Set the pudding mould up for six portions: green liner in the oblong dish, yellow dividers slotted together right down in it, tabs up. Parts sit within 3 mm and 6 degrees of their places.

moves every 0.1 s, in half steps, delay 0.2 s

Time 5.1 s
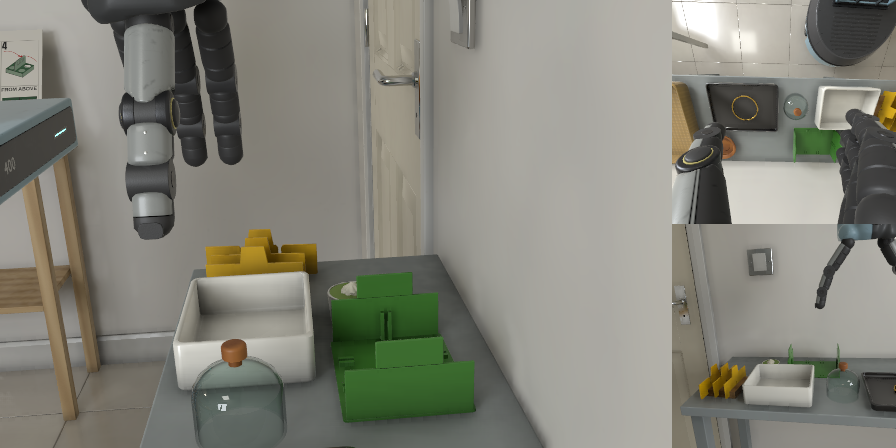C519 R476535384500600501497499600152t500408676i530590678m500590678r470590678e395405443

hold
R509504508
R523510517
R543520532500498500500
R559526544
R571530555
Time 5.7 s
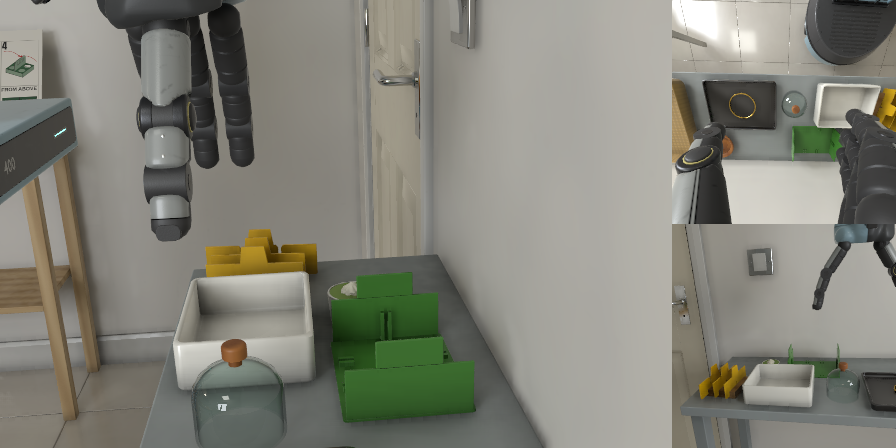C519 R480537387500600501496499600152t500408676i530590678m500590678r470590678e398406442

R576532558500498500500
R576534558
R576534558499498498500
R575534557499496498500
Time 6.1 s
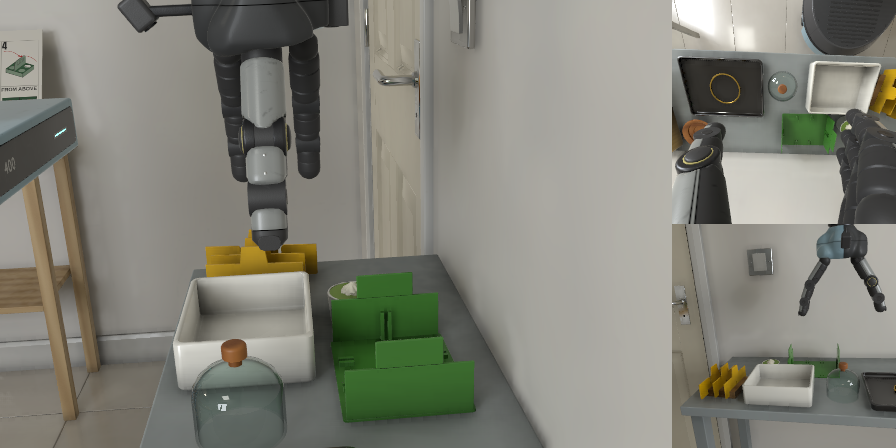C519 R496544399500600501495499600152t500408676i530590678m500590678r470590678e408410440

R576536558
R573542554
R564550547500498500500
R546556535
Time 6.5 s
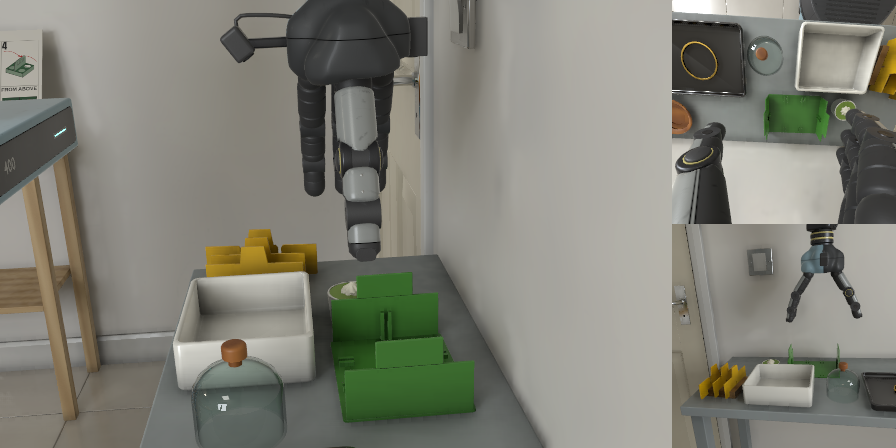C519 R512552411500600500494500600152t500408676i530590678m500590678r470590678e421416439

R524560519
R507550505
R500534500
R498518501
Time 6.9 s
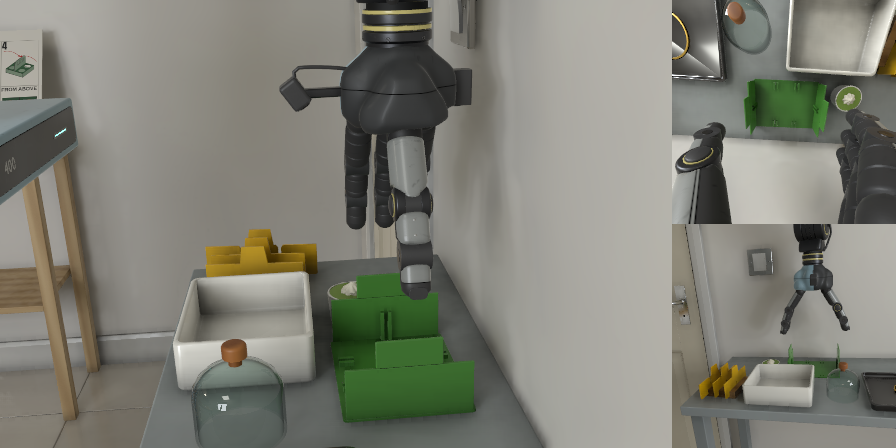C519 R518564416499600500493500600152t500408676i530590678m500590678r470590678e430422436

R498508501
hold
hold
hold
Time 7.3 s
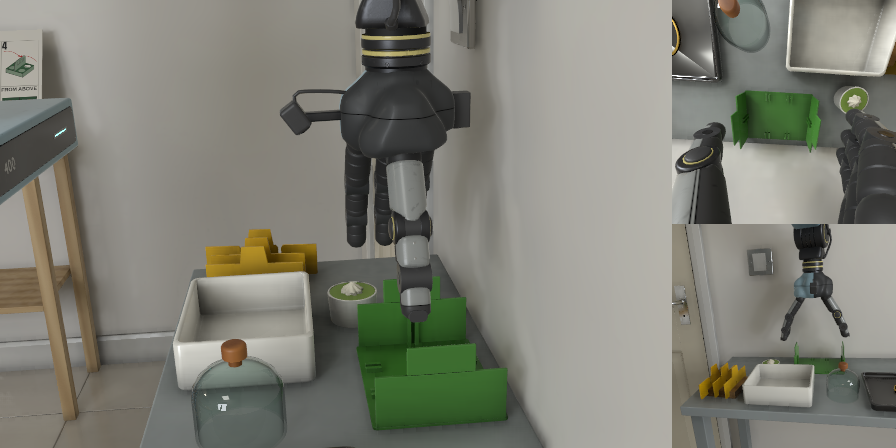C519 R518566416500600500493500600152t500408676i530590678m500590678r470590678e431423436

R510510497
R521524490
R523534490500502500500
R519536492
R509532495
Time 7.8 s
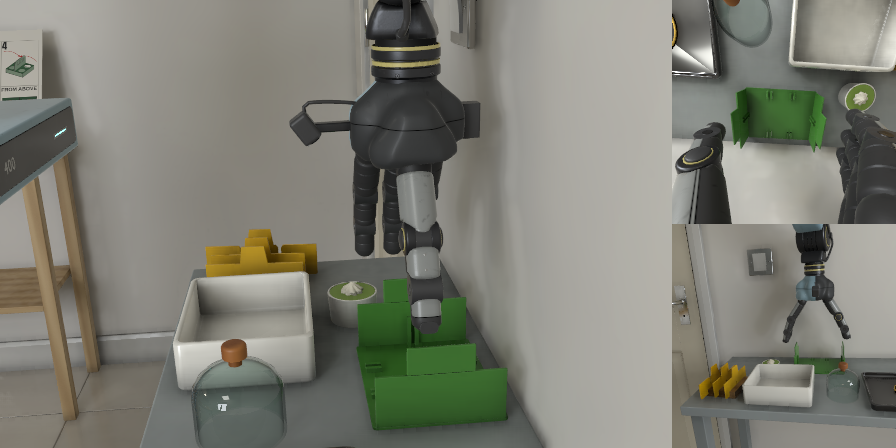C519 R521571414499600500493500600152t500408676i530590678m500590678r470590678e434426434

R503530497
R500522500
R498516501
R500510500
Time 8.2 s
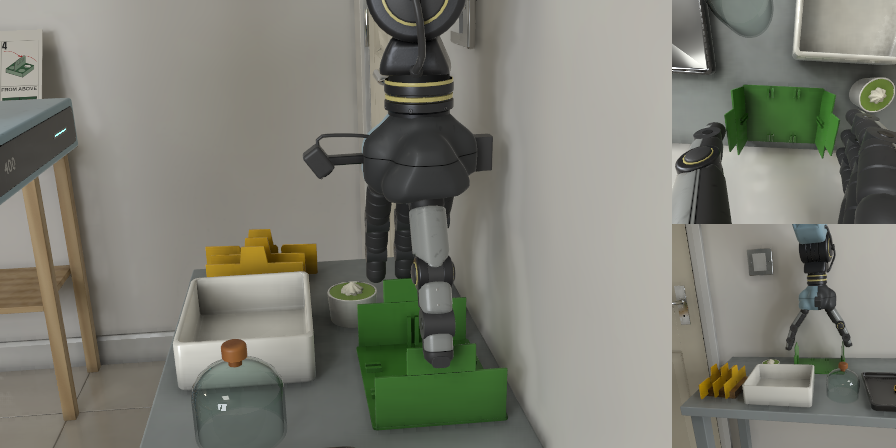C519 R522577414500600500494500600152t500407676i530590678m500590678r470590678e438430432

hold
hold
hold
hold
hold
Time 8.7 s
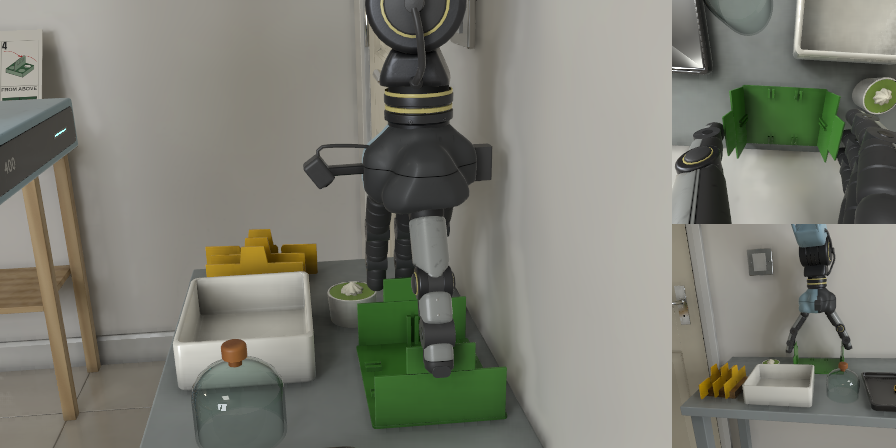C519 R522578414500600500494500600152t500407676i530590678m500590678r470590678e438430432

hold
hold
hold
R504500502
R508500501
R508500501
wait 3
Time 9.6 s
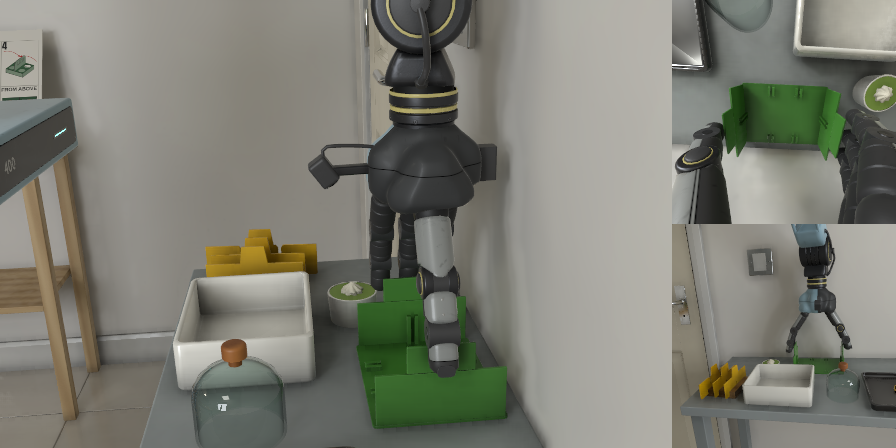C519 R524578414500600500494500600152t500407676i530590678m500590678r470590678e439431432

Rt500503500i500497500m500497500r500497500
Rt500505500i500495500m500495500r500495500
hold
Rt500499500i500496500r500501500
Rt500503502i500500501r500499501
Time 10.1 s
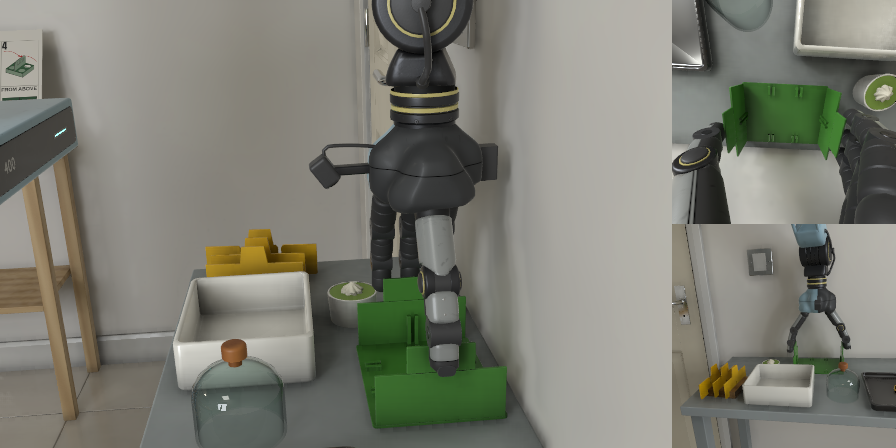C519 R524578414500600500494500600152t500410676i530586678m500586678r470586678e439431432

Rt500508503i500499501m500498501r500497501
Rt500512504i500497502m500496502r500494502
Ri500495501m500495502
Ri500494502m500494502r500494502
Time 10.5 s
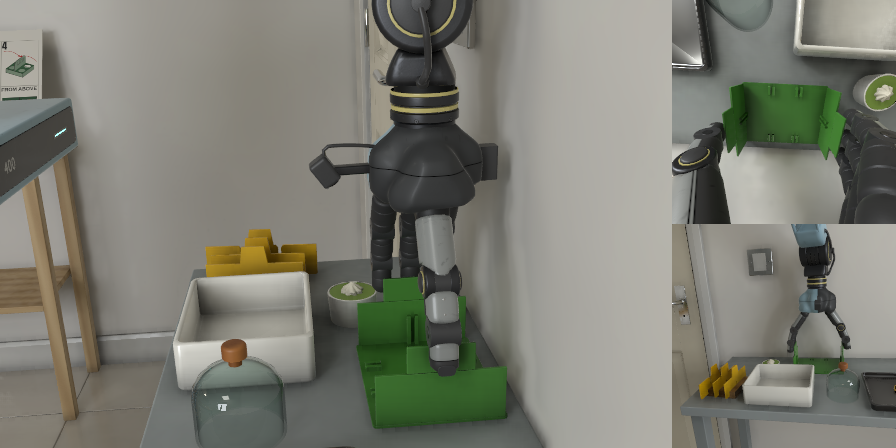C519 R524578414500600500494500600151t500412677i530586679m500586678r470586679e439431432

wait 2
R500478500
R498452501
R497426503
R490418506
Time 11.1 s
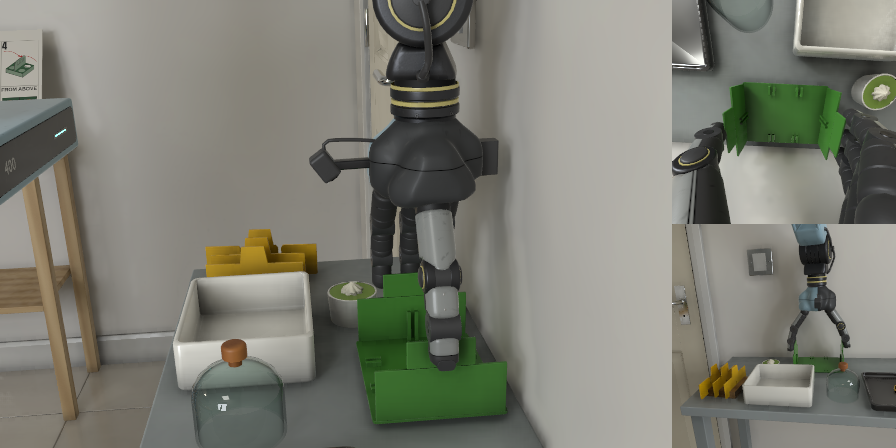C519 R524574414500600500494500600151t500412677i530586679m500586678r470586679e437429433

R462434520500500503500
R429460537500500506500
R408484550501500507500
R404496551501500507500
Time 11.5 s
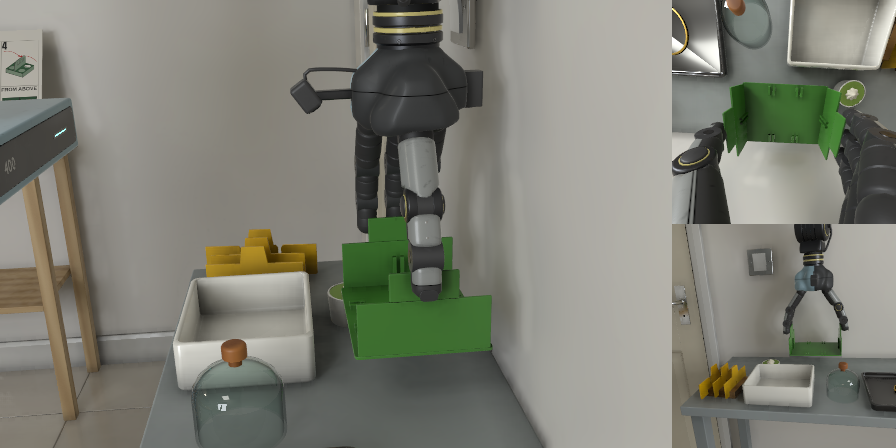C519 R516560418498600500494500600151t500412677i530586679m500586678r470586679e428419439

R404500551501500507500
R405500550499500508500
R417500545499500508500
R432502537
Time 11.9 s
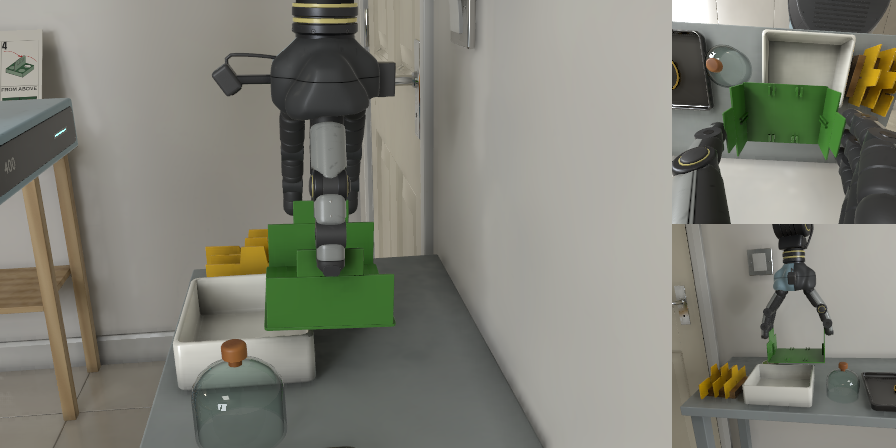C519 R496560429494600499494500600151t500412677i530586679m500586678r470586679e418410448

R453504525501500504500
R471506515
hold
R497502503
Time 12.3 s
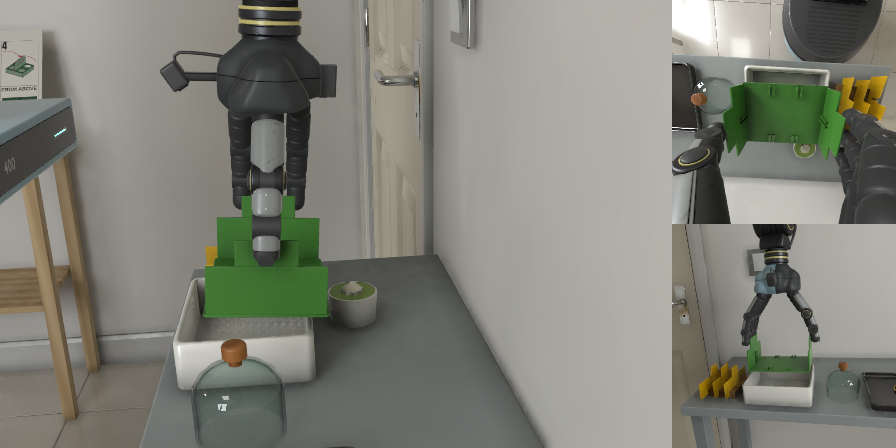C519 R485560434492600499493500600151t500412677i530586679m500586678r470586679e413406453

R500498500501500502500
hold
R500500500
hold
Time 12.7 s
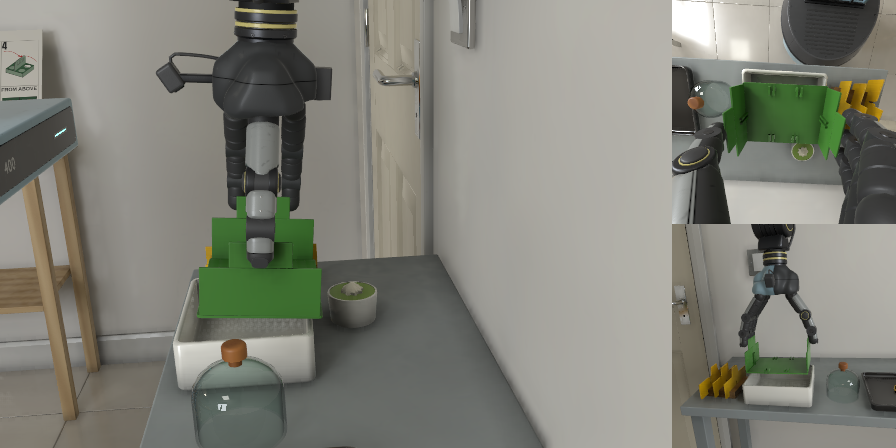C519 R485560435491600500493500600151t500412677i530586679m500586678r470586679e413407452

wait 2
R490502498500502500500
R482506497
R478508495
R480506496
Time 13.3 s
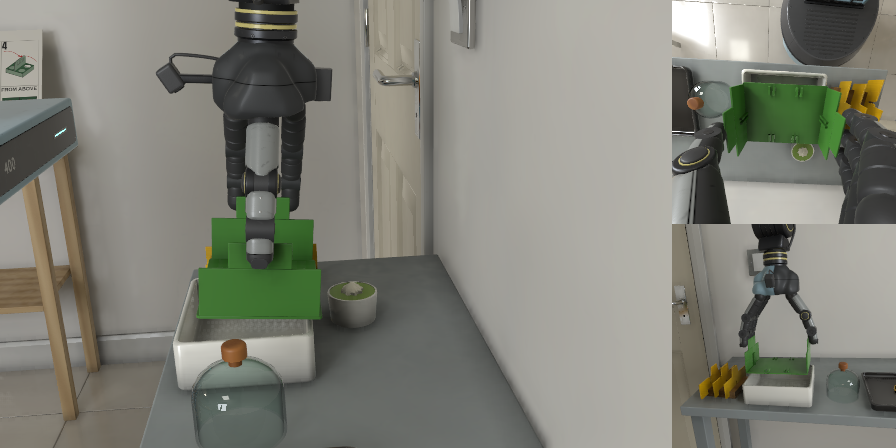C519 R483561434491600500494500600151t500412677i530586679m500586678r470586679e412406452

R487508498500500503500
R496510498
R504512499
R506512500
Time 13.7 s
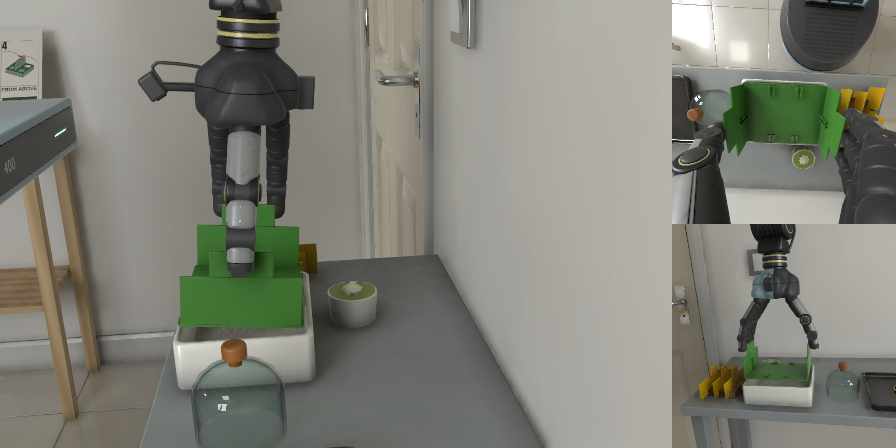C519 R480563434490599500494500600151t500412677i530586679m500586678r470586679e412407452

R501512502
R500514500500500497500
R496516501500500494500
R492520499501500489500
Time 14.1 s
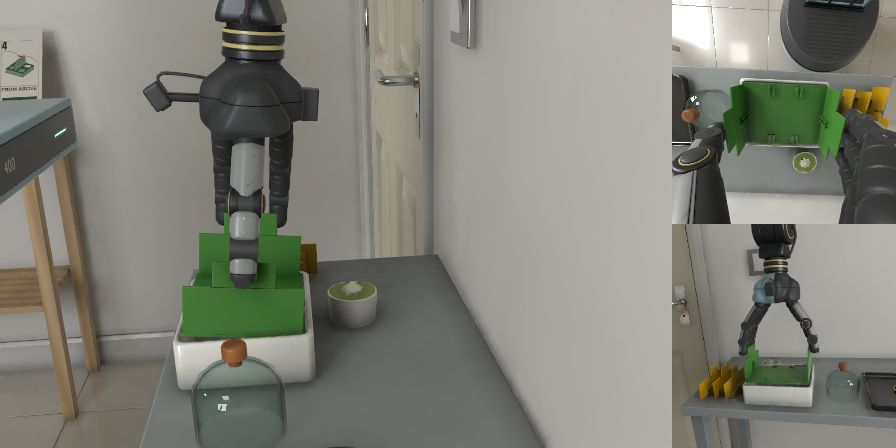C519 R481566434490599500494500600151t500412677i530586679m500586678r470586679e414408450

R490524501500500487500
R489526499501500489500
R494526500
R499528498
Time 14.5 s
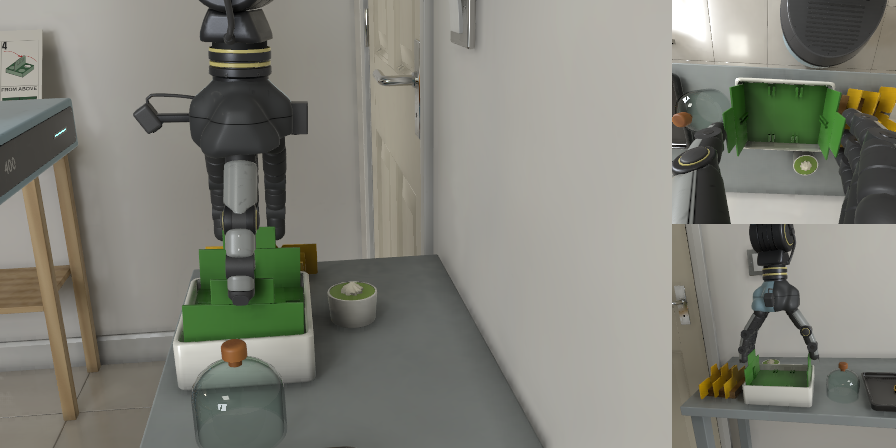C519 R479570434497600500494500600151t500412677i530586679m500586678r470586679e413408449

R503524500
R501516502
R500506500
hold
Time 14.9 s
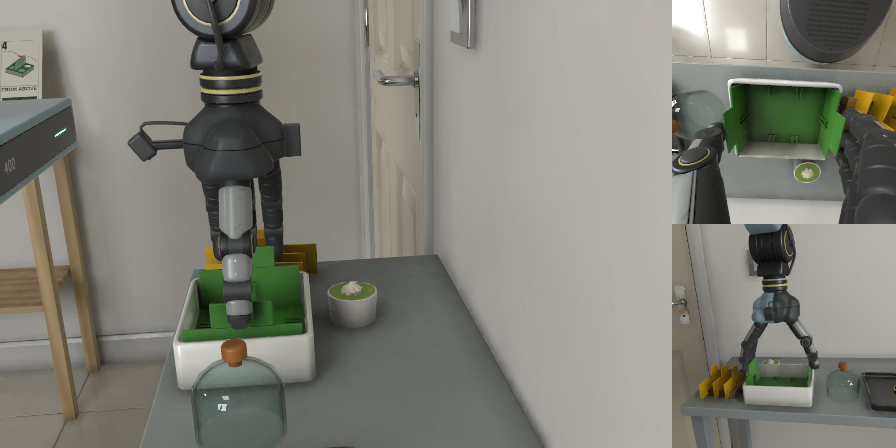C519 R479576434498600500494499600151t500412677i530586679m500586678r470586679e416410447

hold
Rt500508503i500498500r500496501
Rt500505502i500509497m500497501r500508497
Rt500500501i500521491m500501501r500521491
R498504501t500498500i500528486m500503500r500532483
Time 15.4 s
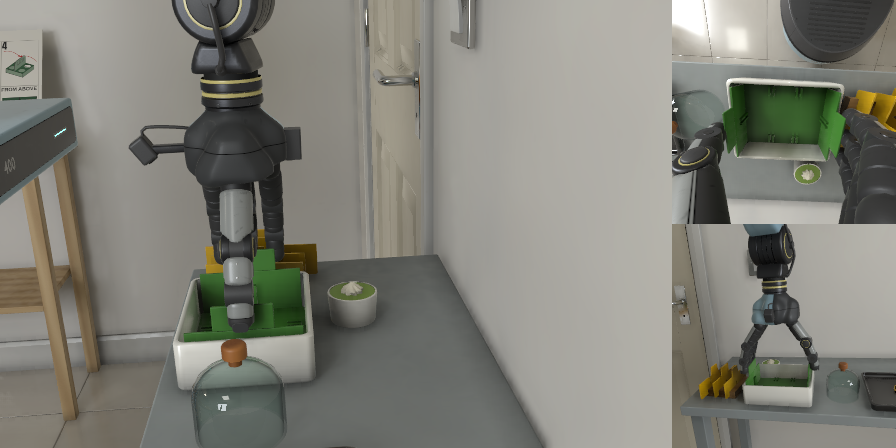C519 R479576434499600500494500600151t500412677i530586678m500586678r470587678e416410447

Rt500497499i500523487m500503500r500523487
Rt500497499i500516489r500515489
Ri500512491r500510492
hold
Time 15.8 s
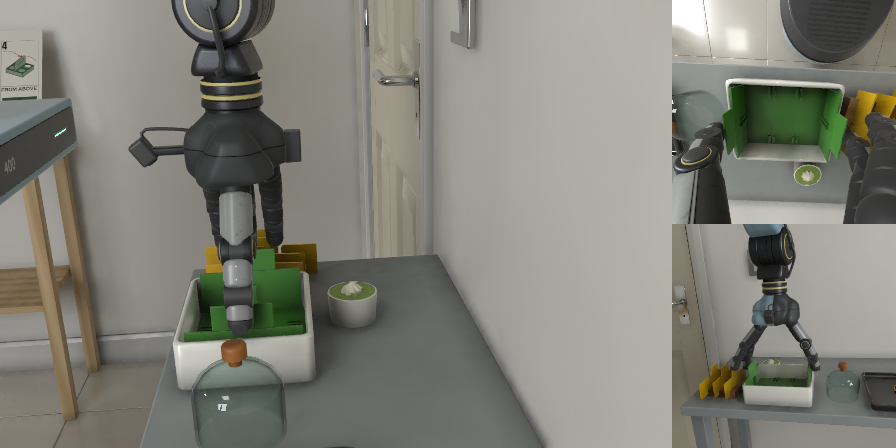C519 R479577434499600500494500600152t500409676i530616664m500590678r470617663e417410447

hold
R500470500t500504500m500496500
R500444503500504500500t500508500m500493500
R498450523499524498500t500510500m500491500
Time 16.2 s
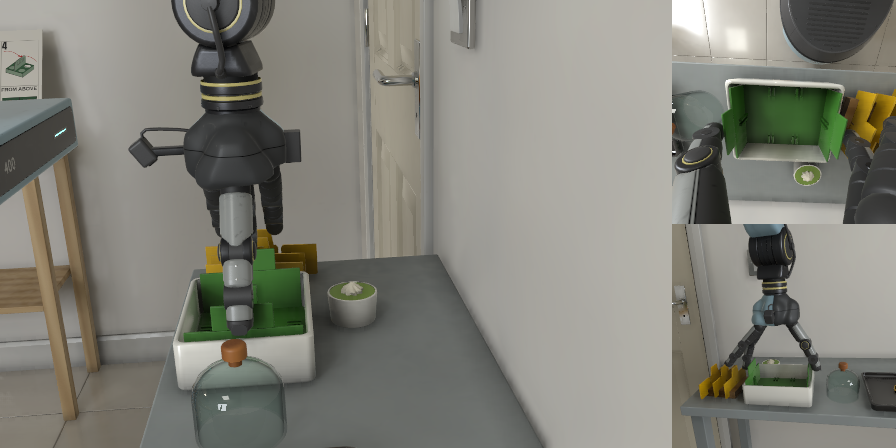C519 R479576434498600500494499600152t500407676i530625657m500591678r470625657e415409447

R501476547499546498500t500510500m500490500
R502494564500560500500t500510500m500490500
R499498569500566500500t500508500m500490500
R499500569500568500500t500506499m500490499
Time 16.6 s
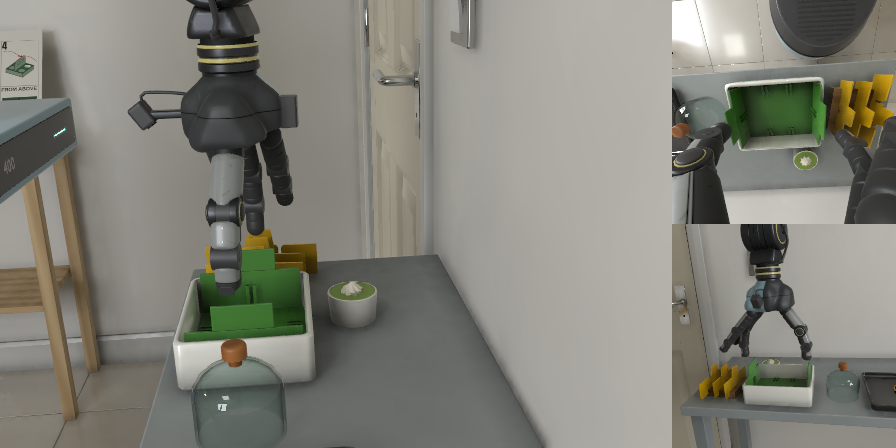C519 R479568440499600500517500599135t500419676i530625657m500578679r470625656e412405457

R500500571500570500500t500506499m500489499
R502500572500570500500t500506500m500489500
R502500572502570499500t500508500m500489500
R500500571502570499500t500508500m500489500
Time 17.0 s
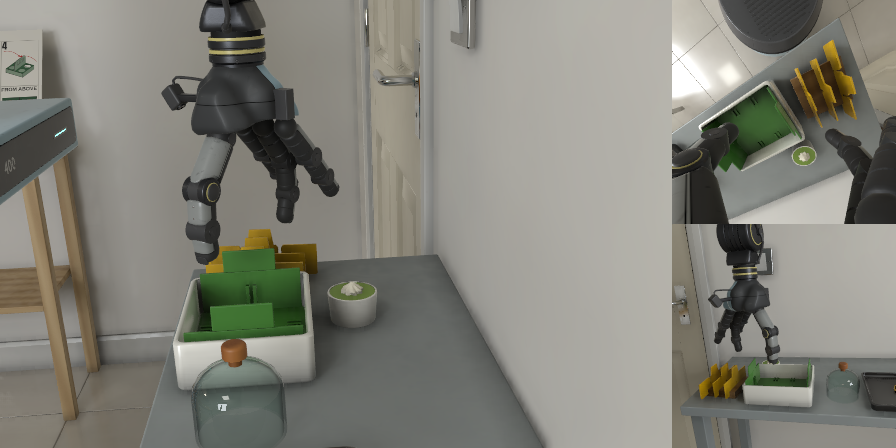C519 R479568455499600500563501578113t500428676i530625657m500564678r470625656e414403468

R500500571500568500500t500509500m500489500
R500500571500568500500t500509500m500489500
R499500567500566500500t500509500m500489500
R499502557502556499500t500509500m500489500
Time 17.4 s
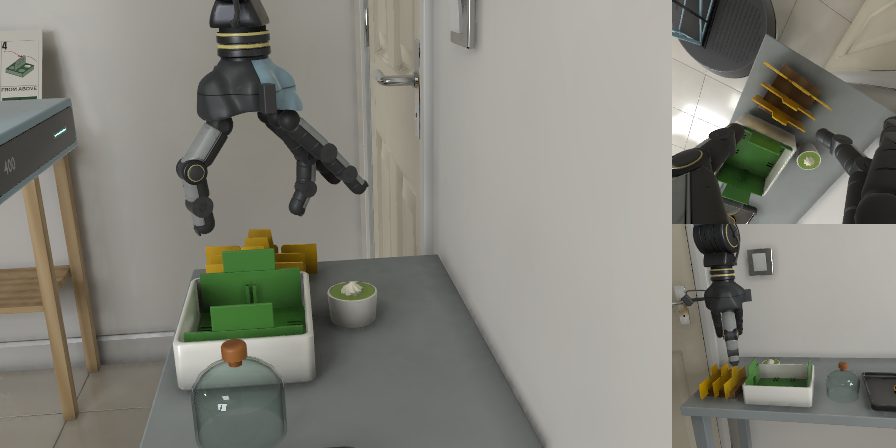C519 R479568470499600500593501537091t500436676i530625657m500551678r470625656e415401478

R502508546502544499500t500509500m500489500
R502514527502528499500t500509500m500488500
R500516513500512500500t500510500m500495500
R498512504500504500500t500510500m500495500
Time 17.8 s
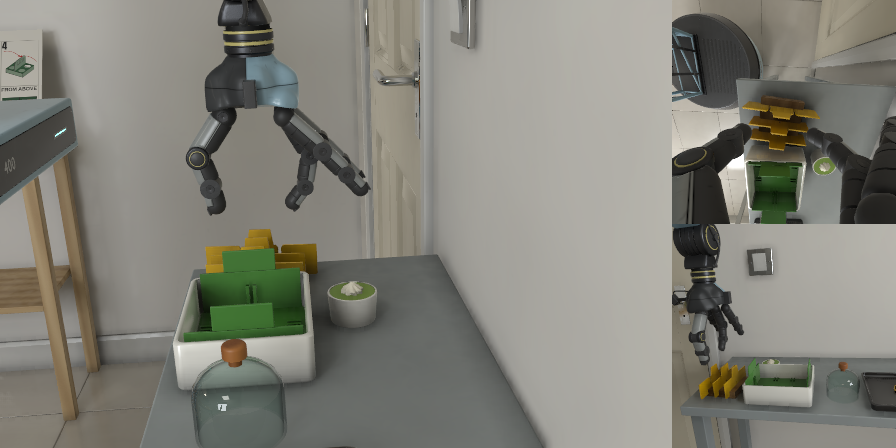C519 R479569481500600500600500499068t500446676i530625657m500538678r470625656e417402483

Rt500511500m500496500
Rt500512500
Rt500508500m500499500
Rt500503499i500499501m500494499r500498502
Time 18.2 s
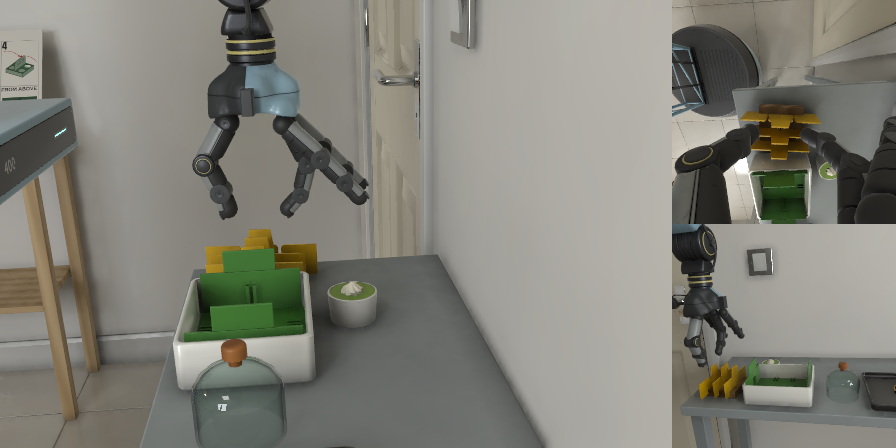C519 R479571482500600500600500496049t500458676i530625657m500531678r470625656e418402484

Rt500502499i500500499m500499500r500499500
Rt500504500i500500499
Rt500503500i500499500m500498500r500500499
R499502498t500501500i500501499m500502500r500501499
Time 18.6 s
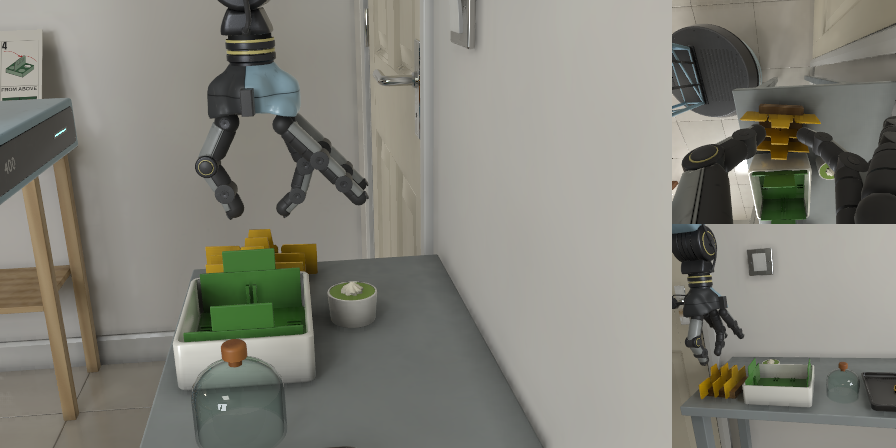C519 R479571482500600500600500496041t500464676i530624658m500528678r470623658e418402484

R496512495t500502500i500501500
R492524494
R493532495
R496530498
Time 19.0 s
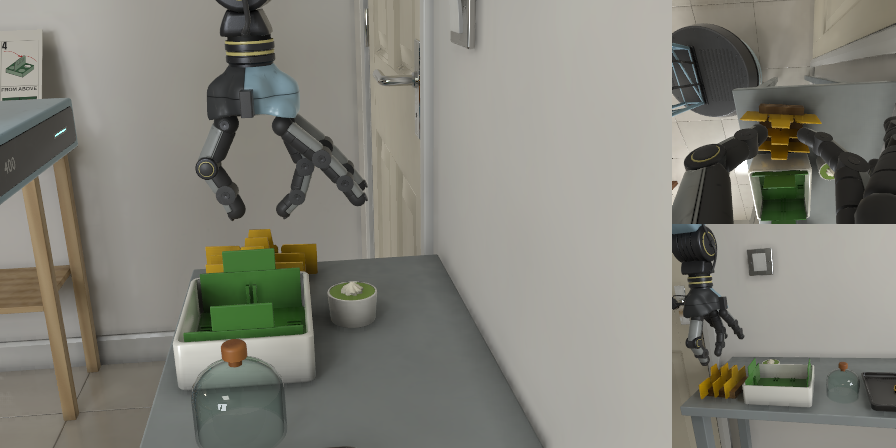C519 R478573482500600500600500496040t500466676i530626656m500529678r470624657e420403483

R499526498
R500520500
R500510500
hold
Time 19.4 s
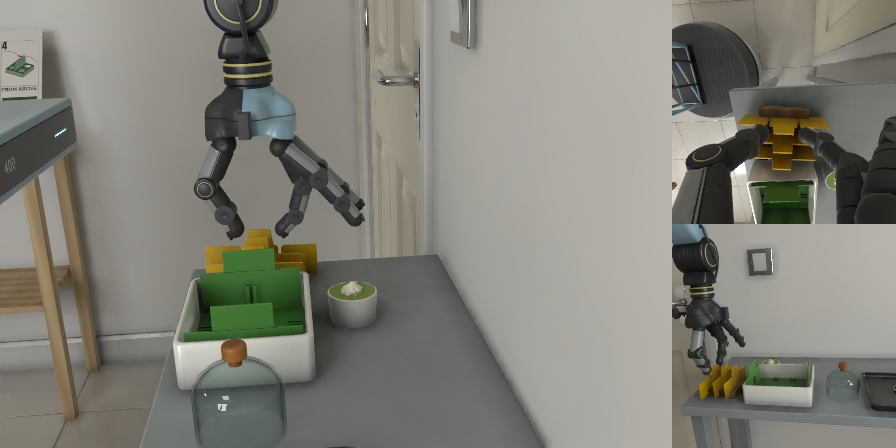C519 R478579481500600500600500496039t500468676i530625657m500530678r470624657e426406482

hold
hold
hold
hold
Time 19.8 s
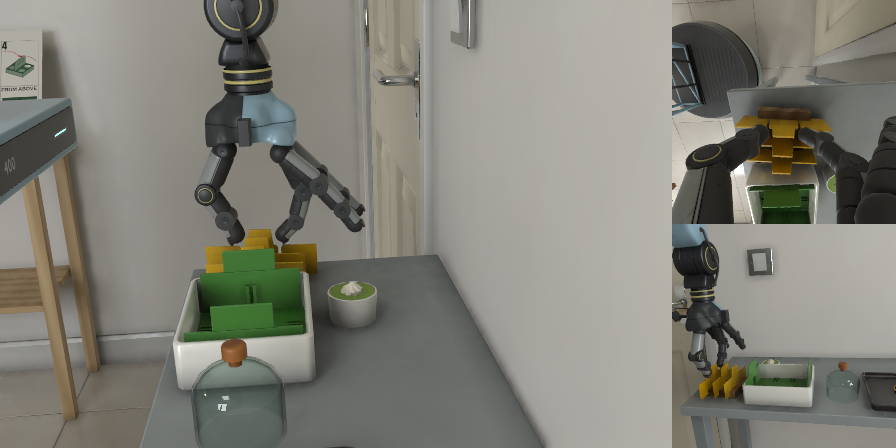C519 R477579481500600500600500496039t500468676i530625657m500530678r470624657e426406482

hold
Rt500503500m500497500
Rt500505500m500496500
Rm500496500
Rt500504500m500496500
Rt500504500m500496500
Rt500504500m500496500
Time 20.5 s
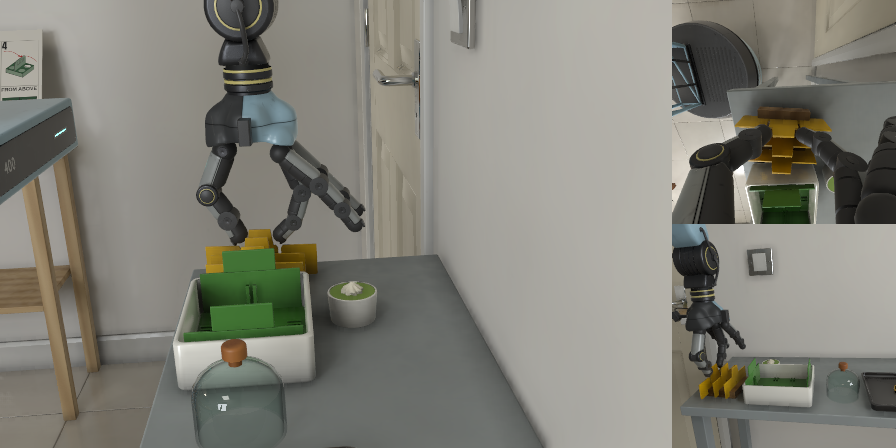C519 R477579481500600500600500496030t500472676i530625657m500526678r470624657e426406482

Rt500500501m500499500
Rt500503499i500499501m500495498r500499501
Rt500507497i500495504m500489496r500496503
Rt500509496i500491507m500486495r500493506
Rr500492506
Rt500509498i500492506m500486496r500492506
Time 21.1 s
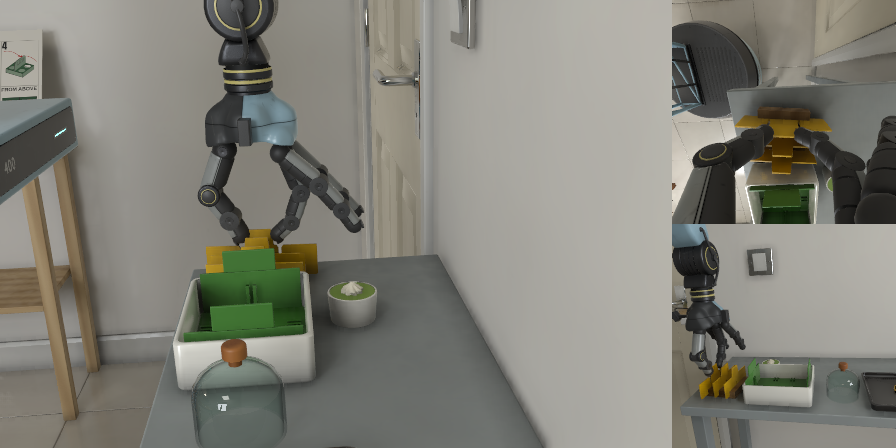C519 R477579481500600500600500496025t500475675i530619661m500523677r470621660e426406482

Ri500492505r500492506
Ri500492505r500492505
Rt500509497i500492505r500492505
R500488500i500492505r500492505
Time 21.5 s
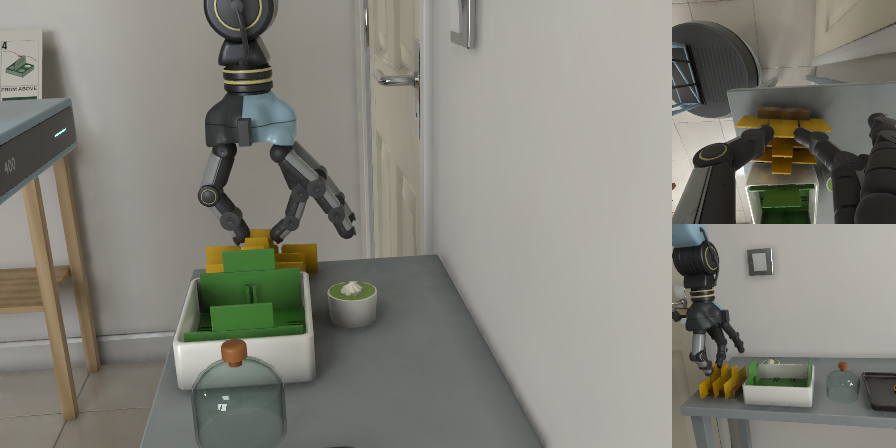C519 R477579481500600500600500496025t500475676i530610668m500523677r470611667e426406482

R500468500i500492505r500494504
R500442500i500491504r500494504
R500422500i500493503r500493504
R501420486500510500500i500495502r500492504
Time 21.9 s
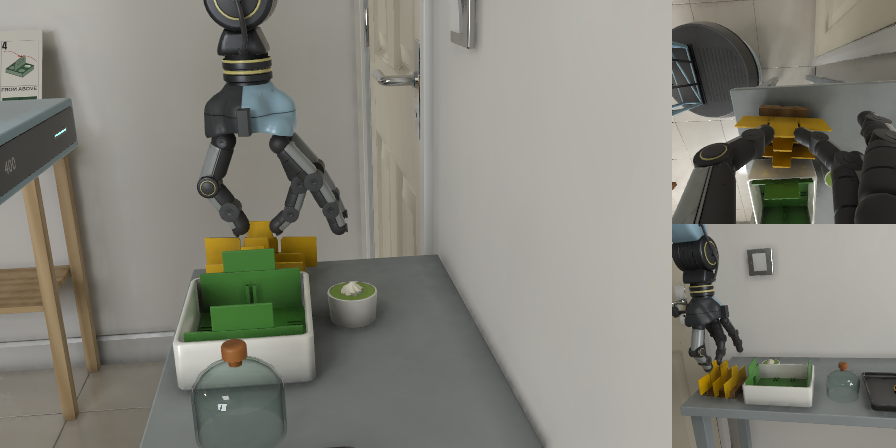C519 R478573481500600500600500496024t500475676i530600674m500523678r470602672e420403483

R499430462500528500500
R501454433501548502500
R502480414501562502500
R503496402501570502500
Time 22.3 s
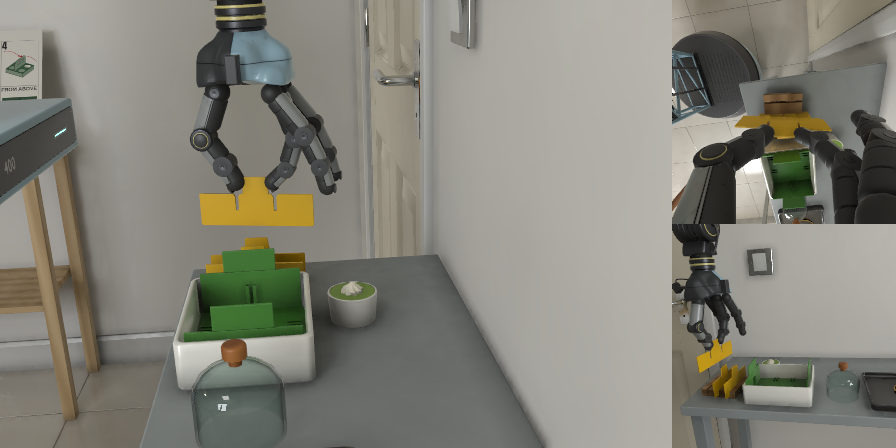C519 R478559474500600500597500477024t500475675i530595676m500523678r470595676e406398484

R503502400498574501500
R502500401498574501500
R503500402497572500500
R503500408499566498500
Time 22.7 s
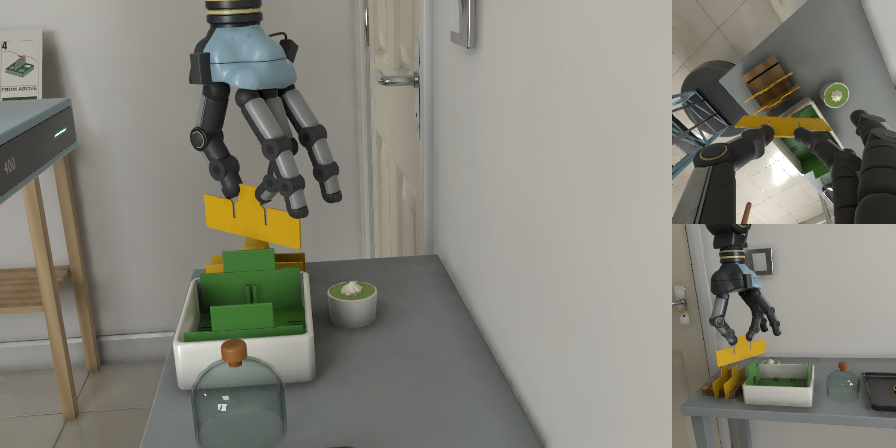C519 R478558453499600501572501431024t500475675i530595676m500523678r470595676e409399479

R500500423499556498500
R500500442498542501500
R500500460498528501500
R502500477497516500500
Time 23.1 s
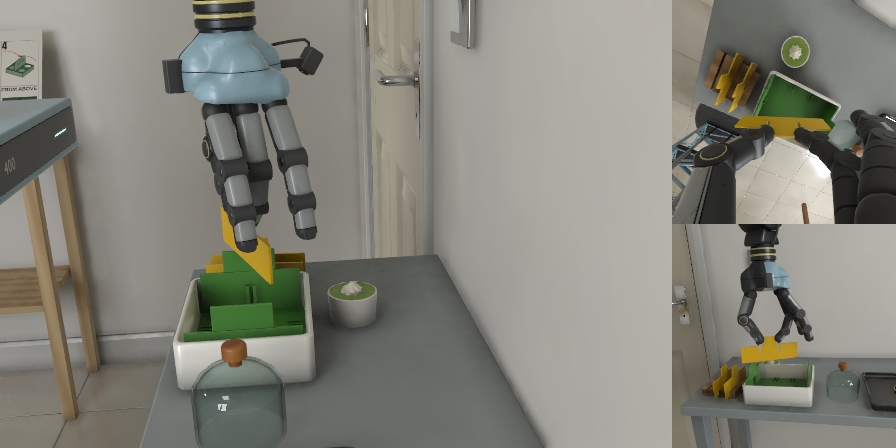C519 R478558436500600501538501408024t500475675i530595676m500523678r470595676e413401476

Re499500493
R500500500
hold
hold
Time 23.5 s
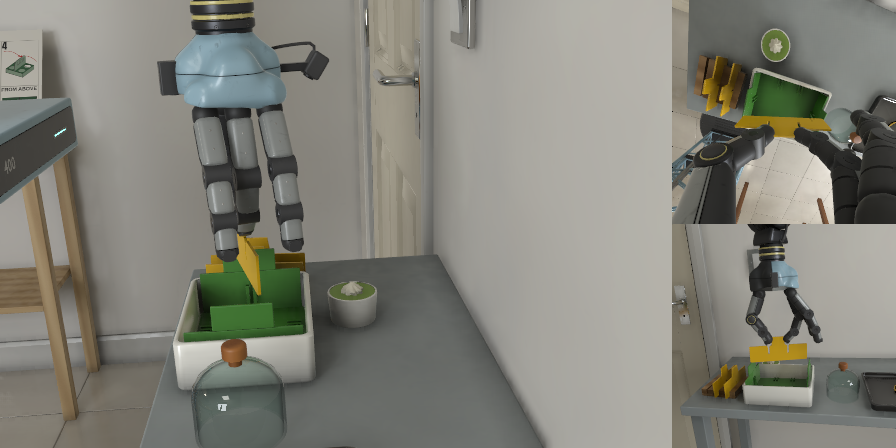C519 R479558433500600500531500405024t500475675i530595676m500523678r470595676e414401474

hold
hold
hold
R498514501500502500500
R497528500499504498500
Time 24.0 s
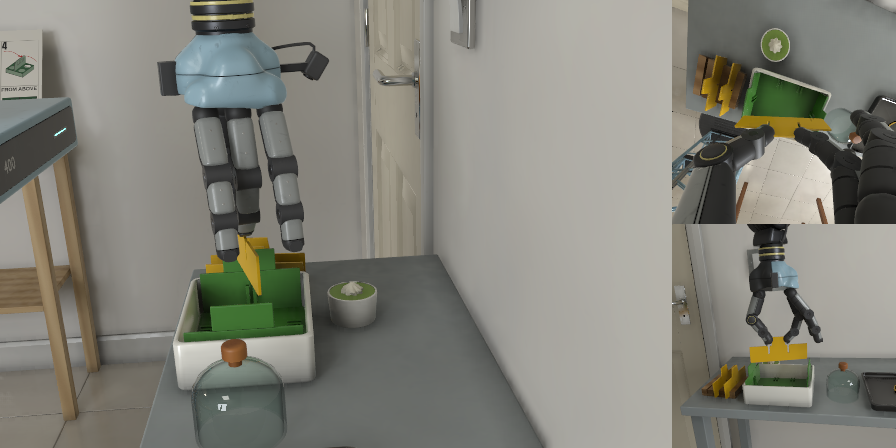C519 R479558433500600499531500405024t500475675i530595676m500523678r470595676e414401474

R500530500499510498500
R500522500500516500500
R500518500500520500500
R502518499500520500500
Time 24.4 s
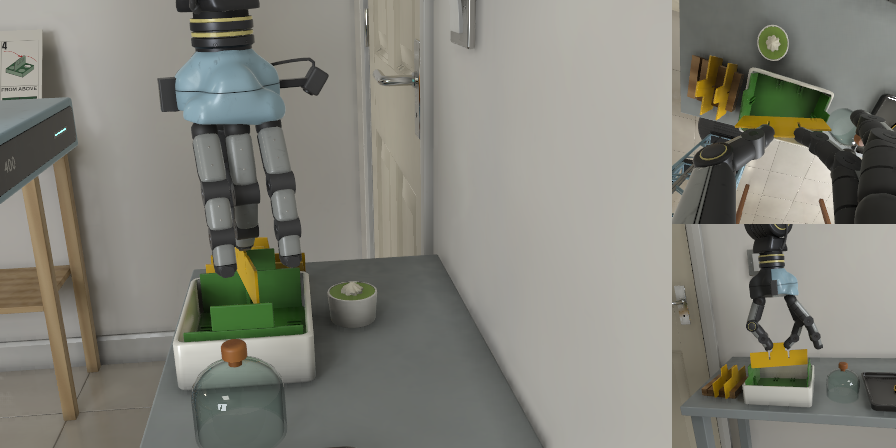C519 R478563433500600499526499404024t500475675i530595676m500523678r470595676e418403473

R500518500500520500500
R500516500500518500500
R500512500500514500500
R500508500500508500500
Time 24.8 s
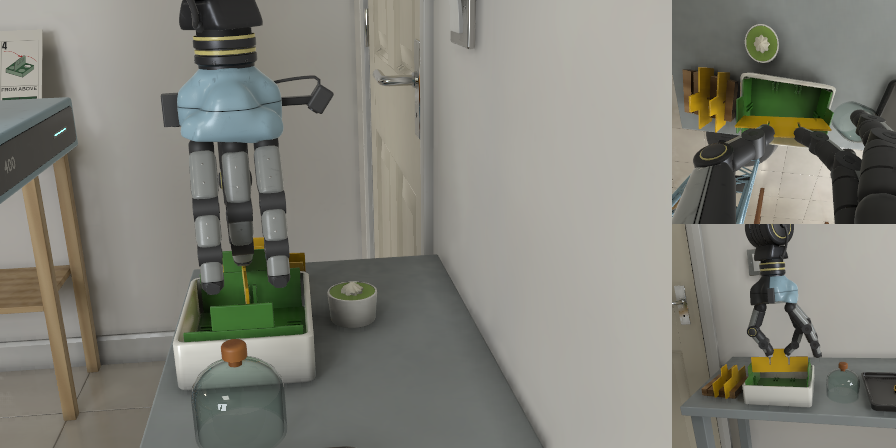C519 R478567433500600499512499401024t500475675i530595676m500523678r470595676e422405473

R500504500500504500500
hold
hold
hold
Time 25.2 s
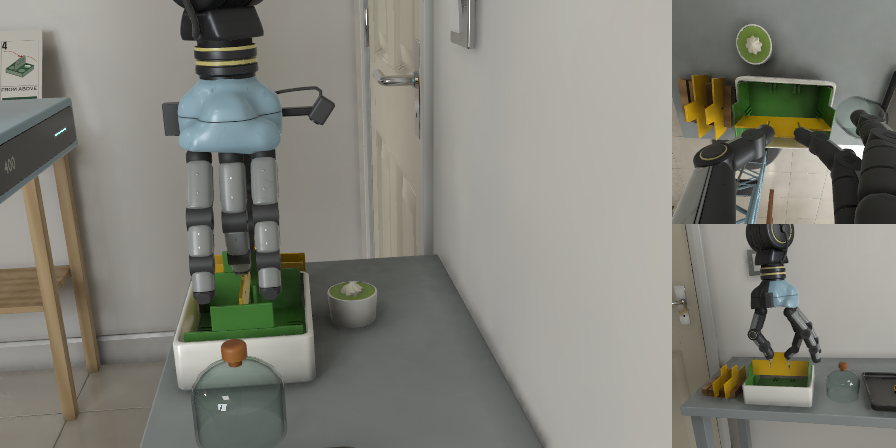C519 R478569433500600499506499400024t500475675i530595676m500523678r470595676e423405473

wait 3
R501506502497500500500
R501514502
R501522502
R499526498
R499530498
